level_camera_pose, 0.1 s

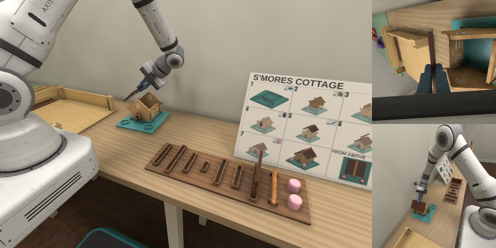R -205 289 791, -72 64 26, 61 77 -22, 6. Camera 448, -1 52 85, 100 1 0
R449572448428564526561577478006

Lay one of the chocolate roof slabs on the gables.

R449573448428564527560577478006
